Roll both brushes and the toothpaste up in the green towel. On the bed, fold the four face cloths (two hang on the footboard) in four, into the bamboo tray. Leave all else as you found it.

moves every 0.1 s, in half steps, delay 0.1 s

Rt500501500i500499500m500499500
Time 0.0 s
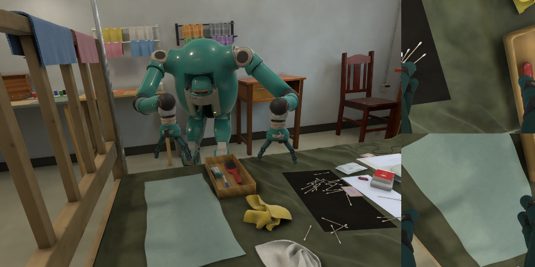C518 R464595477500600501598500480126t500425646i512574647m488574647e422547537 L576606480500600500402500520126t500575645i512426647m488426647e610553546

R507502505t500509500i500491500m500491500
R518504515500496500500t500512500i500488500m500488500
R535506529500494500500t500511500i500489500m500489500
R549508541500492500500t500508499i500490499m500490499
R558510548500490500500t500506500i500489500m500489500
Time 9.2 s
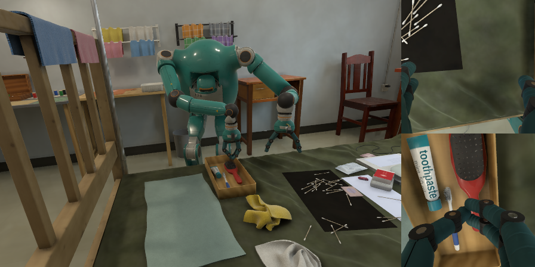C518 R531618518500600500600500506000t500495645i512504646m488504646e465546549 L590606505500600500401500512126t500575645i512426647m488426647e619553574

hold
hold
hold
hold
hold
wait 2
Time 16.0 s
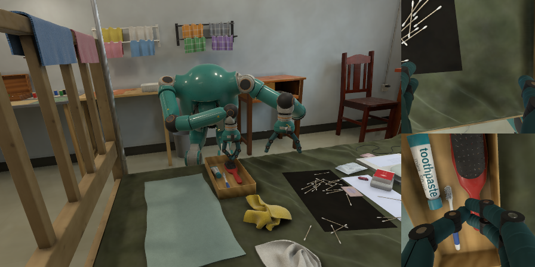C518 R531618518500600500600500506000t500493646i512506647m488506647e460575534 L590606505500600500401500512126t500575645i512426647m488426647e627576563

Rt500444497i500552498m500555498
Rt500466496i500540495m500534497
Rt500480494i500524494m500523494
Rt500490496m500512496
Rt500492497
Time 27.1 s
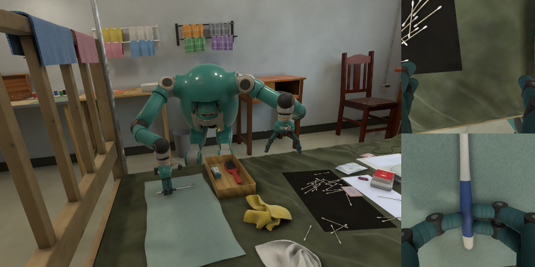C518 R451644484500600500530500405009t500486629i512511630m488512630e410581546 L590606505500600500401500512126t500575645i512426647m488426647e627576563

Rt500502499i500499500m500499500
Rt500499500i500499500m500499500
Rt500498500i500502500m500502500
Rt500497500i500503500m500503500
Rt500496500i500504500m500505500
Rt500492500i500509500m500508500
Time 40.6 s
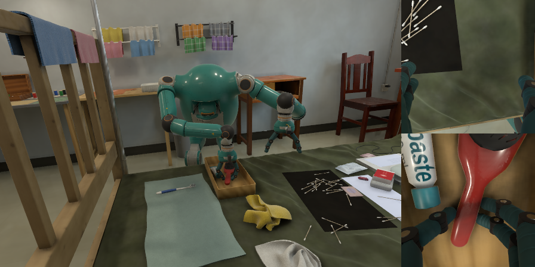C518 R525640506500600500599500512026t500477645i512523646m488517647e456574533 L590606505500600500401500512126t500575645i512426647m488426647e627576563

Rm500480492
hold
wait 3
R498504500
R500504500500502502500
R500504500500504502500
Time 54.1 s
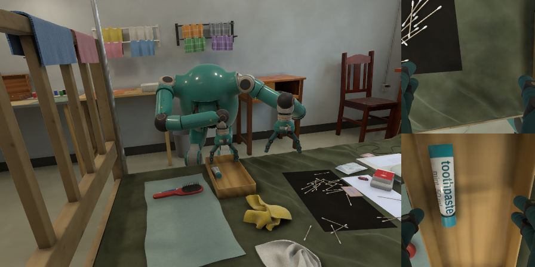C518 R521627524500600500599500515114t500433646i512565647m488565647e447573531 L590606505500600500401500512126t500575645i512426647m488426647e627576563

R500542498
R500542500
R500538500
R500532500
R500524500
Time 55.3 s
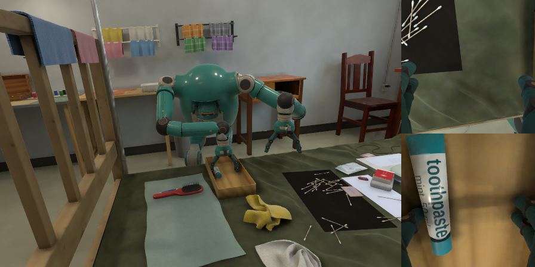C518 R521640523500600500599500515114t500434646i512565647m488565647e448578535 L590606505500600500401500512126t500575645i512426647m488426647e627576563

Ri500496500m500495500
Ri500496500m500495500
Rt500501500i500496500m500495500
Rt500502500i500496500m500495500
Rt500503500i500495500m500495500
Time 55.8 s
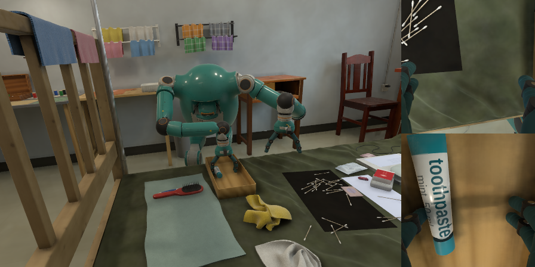C518 R521640523500600500599500514100t500440646i512558647m488556647e448578535 L590606505500600500401500512126t500575645i512426647m488426647e627576563

Rt500503500i500495500m500495500
Rt500503500i500495500m500495500
Rt500504500i500495500m500495500
Rt500504500i500495500m500495500
Rt500504500i500495500m500495500
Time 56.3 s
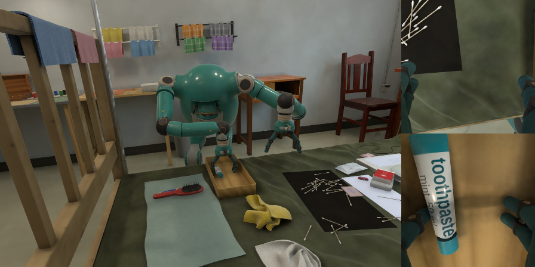C518 R521640523500600500599500514089t500444646i512552647m488550646e448578535 L590606505500600500401500512126t500575645i512426647m488426647e627576563

Rt500504500i500495500m500495500
Rt500504500i500495500m500495500
Rt500504500i500495500m500495500
Rt500504500i500495500m500495500
Rt500505500i500495500m500495500
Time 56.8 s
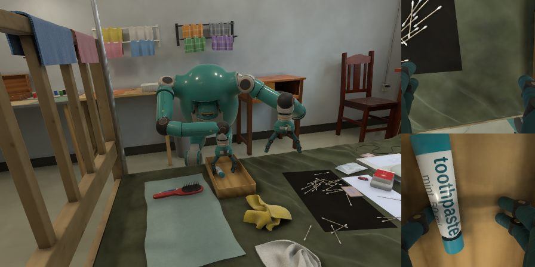C518 R521640523500600500599500514076t500450646i512544647m488542646e448578534 L590606505500600500401500512126t500575645i512426647m488426647e627576563

Rt500505500i500495500m500495500
Rt500504500i500495500m500495500
Rt500504500i500495500m500495500
Rt500505500i500495500m500495500
Rt500505500i500495500m500495500
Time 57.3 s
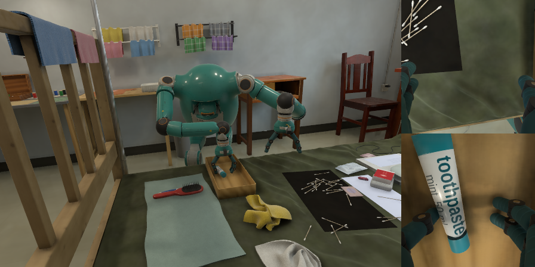C518 R521640523500600500599500514063t500456646i512538647m488535646e448578535 L590606505500600500401500512126t500575645i512426647m488426647e627576563

Rt500505500i500495500m500495500
Rt500505500i500495500m500495500
Rt500505500i500495500m500495500
Rt500505500i500495500m500495500
Rt500505500i500495500m500495500
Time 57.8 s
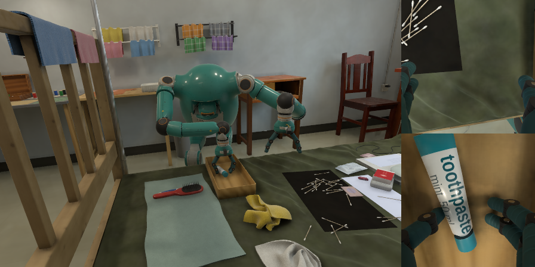C518 R521640523500600500599500514051t500463646i512532647m488529647e448578535 L590606505500600500401500512126t500575645i512426647m488426647e627576563

Rt500505500i500495500m500495500
Rt500505500i500495500m500495500
Rt500505500i500495500m500495500
Rt500505500i500495500m500495500
Rt500506500i500495500m500495500
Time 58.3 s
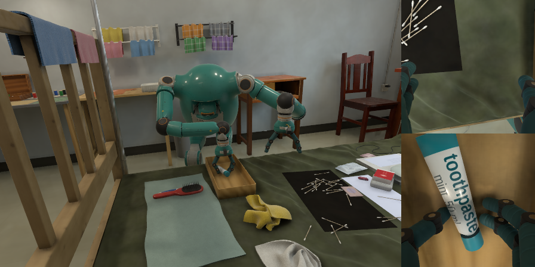C518 R521640523500600500599500514037t500470646i512526647m488522646e448578535 L590606505500600500401500512126t500575645i512426647m488426647e627576563

Rt500506500i500495500m500495500
Rt500500499i500495500m500501500
Ri500495500m500501500
Rt500498500i500495500
Ri500495500
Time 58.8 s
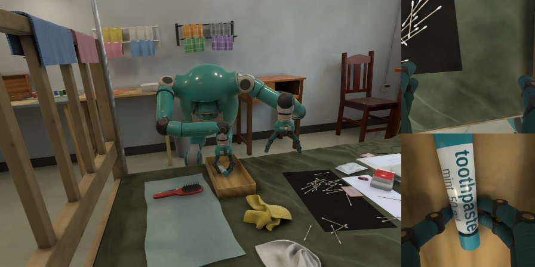C518 R521640523500600500599500514030t500472645i512518647m488520647e448578534 L590606505500600500401500512126t500575645i512426647m488426647e627576563

Ri500495500
Ri500498500
Rt500506499i500497499m500496499
Rt500511497i500493497m500492497
Rt500514496i500490496m500489497
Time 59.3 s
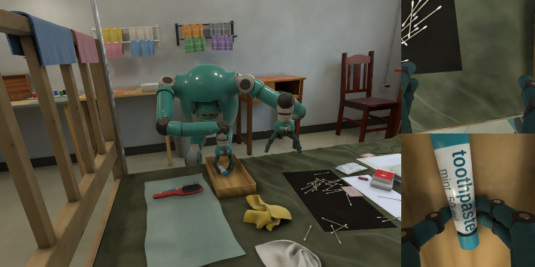C518 R521640523500600500599500514027t500473645i512516647m488518646e448578534 L590606505500600500401500512126t500575645i512426647m488426647e627576563

hold
Rt500513496i500489496
hold
hold
R498500500
hold
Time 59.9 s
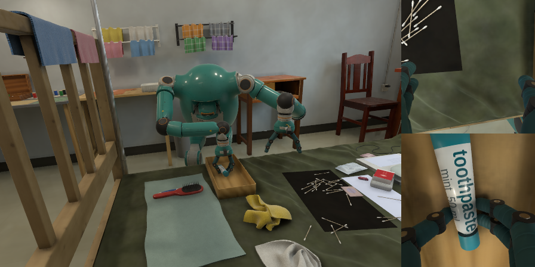C518 R521640523500600500599500514025t500474645i512516646m488517646e448578535 L590606505500600500401500512126t500575645i512426647m488426647e627576563

hold
hold
R498500498
hold
hold
R498500500
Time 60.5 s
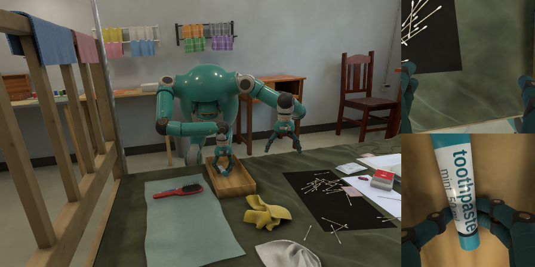C518 R521640523500600500599500514025t500474645i512516646m488517646e447578534 L590606505500600500401500512126t500575645i512426647m488426647e627576563

hold
R498500500
R498500500
R496500501
hold
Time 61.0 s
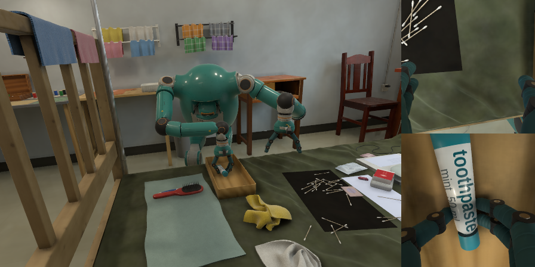C518 R520640523500600500599500514025t500474645i512516646m488517646e447578534 L590606505500600500401500512126t500575645i512426647m488426647e627576563

R496500499
hold
R496500501
R496500501
hold
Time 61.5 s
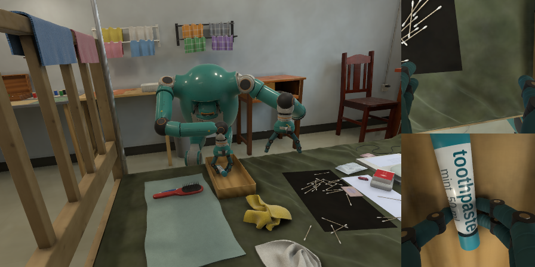C518 R519640523500600500599500514025t500474645i512516646m488517646e445578535 L590606505500600500401500512126t500575645i512426647m488426647e627576563

hold
hold
R502488500
R506472497
R505454493500502500500
R501440490500504500500
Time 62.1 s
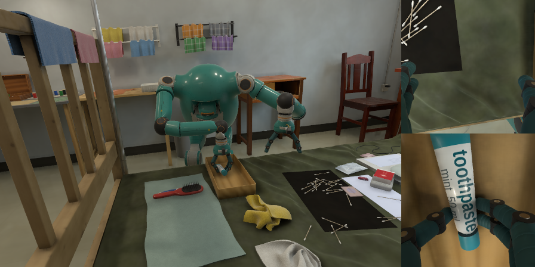C518 R519636523500600500599500514025t500474645i512516646m488517646e446576533 L590606505500600500401500512126t500575645i512426647m488426647e627576563

R493430483500508500500
R489428477500510500500
R484442472500510500500
R479458469500512502500
R477480469502518502500
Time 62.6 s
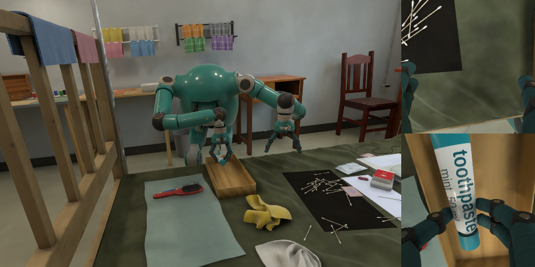C518 R517621518500600500600500507025t500474645i512516646m488517646e444570530 L590606505500600500401500512126t500575645i512426647m488426647e627576563

R475494469500522500500
R471500470500526500500
R467500470500528500500
R463500469500528500500e472494500
R461500467500526500500
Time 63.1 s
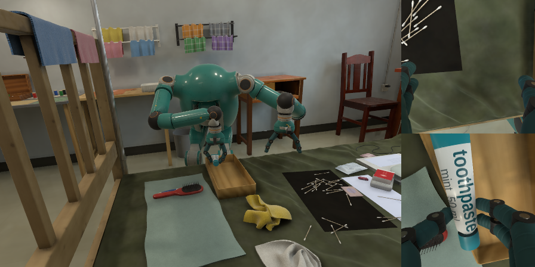C518 R509618509500600500599500484025t500474645i512516646m488517646e438568529 L590606505500600500401500512126t500575645i512426647m488426647e627576563

R459500468500526500500
R455500470500526500500t500512497i500488496m500491497
R453500468500526500500
R453500468500526500500
R451500467500526500500
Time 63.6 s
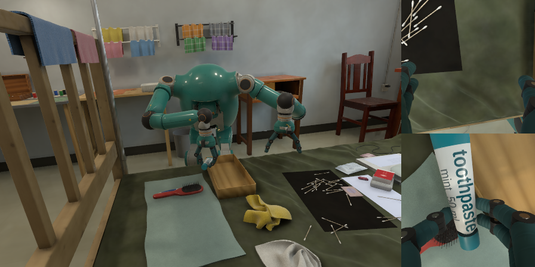C518 R497618500500600500592501460025t500473645i512515647m488517646e429567530 L590606505500600500401500512126t500575645i512426647m488426647e627576563

R451498467498526500500
R449500467500526500500
R449500467500526500500
R449500467500528500500
R449498469500526500500
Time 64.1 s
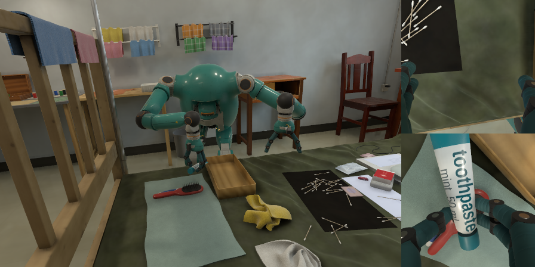C518 R484618491500600500579500439025t500473645i512515647m488516646e422567532 L590606505500600500401500512126t500575645i512426647m488426647e627576563

R451500469500526500500
R451500469498526500500
R453500468498526500500
R455500468500526500500
R457502468500528500500
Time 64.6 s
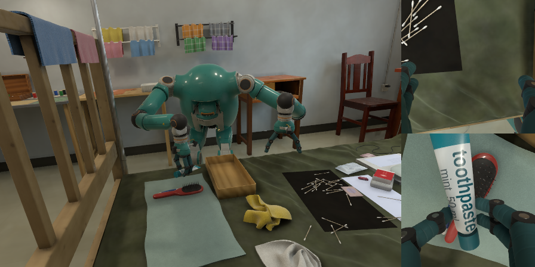C518 R471618482500600500561500421025t500473645i512515647m488516646e417566533 L590606505500600500401500512126t500575645i512426647m488426647e627576563

R457504466500528500500
R452512465500526500500
R450518463500526500500
R452526465500526500500
R457532466498526500500
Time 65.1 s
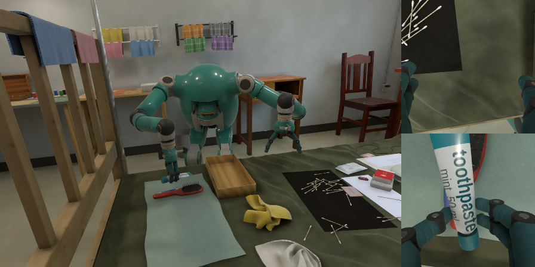C518 R459620473500600501542500409025t500473645i512515647m488516646e416565533 L590606505500600500401500512126t500575645i512426647m488426647e627576563

R466538475498526500500e506502497
R473542482500526500500
R486542488500518500500
R495542495498510500500
R498536498
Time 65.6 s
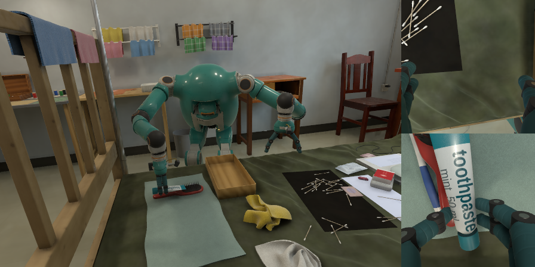C518 R451632467500600500519500402025t500473645i512515646m488517646e419568534 L590606505500600500401500512126t500575645i512426647m488426647e627576563

R500528502
R502518502
hold
hold
Rt500509497i500492497m500493497
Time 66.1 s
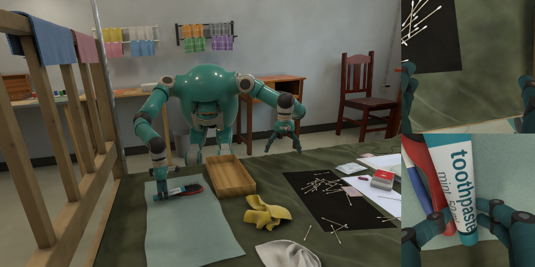C518 R451636467500600500518500402025t500474645i512515646m488517646e420569534 L590606505500600500401500512126t500575645i512426647m488426647e627576563

Rt500503499i500497499m500498499
R500506502500500500500t500499500i500501500m500501500
Rt500498500i500502500m500502500
Rt500497501i500503500m500503500
Rt500495501i500504500m500504500
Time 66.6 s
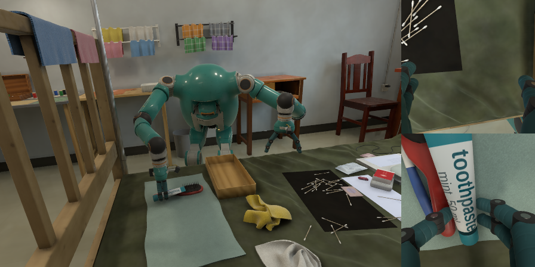C518 R451636467500600500518500402028t500472645i512517647m488519647e420569534 L590606505500600500401500512126t500575645i512426647m488426647e627576563

hold
Rt500495501
Rt500495501
hold
Rt500495501
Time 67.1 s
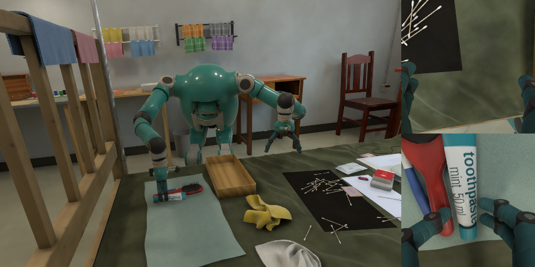C518 R451636467500600500518500402035t500470645i512521647m488523647e420569534 L590606505500600500401500512126t500575645i512426647m488426647e627576563

hold
Rt500496500
Rt500496500
hold
hold
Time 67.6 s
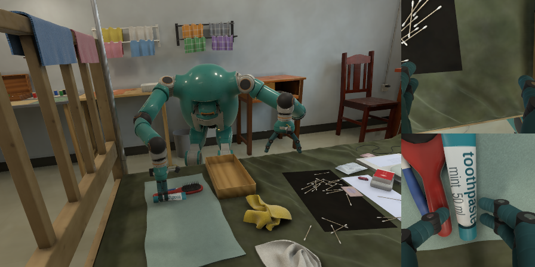C518 R451636467500600500518500402038t500467645i512521647m488523647e420569534 L590606505500600500401500512126t500575645i512426647m488426647e627576563

R500492502t500498501
R500476502
R498456500496500501500t500500501m500501500
R497446505492498499500t500504500i500506500m500504500
R490452518488496498500t500507500
